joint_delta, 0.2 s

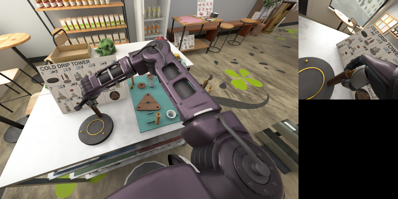R joints 98 12 -112 94 61 -50 68, 529 91 957, -1 -1 -100, 87 50 -1, 18, tips 12 24 104, 20 55 105, 6 54 105, -8 33 51, -17 33 46. Torso joints 680. Base. Head -28 52. Camera 118 -37 1394, 55 -29 -78, -46 -89 0

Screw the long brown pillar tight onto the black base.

R489440522487463312752485t502514496i499492498m500492497r500500499l500500499 B500500500
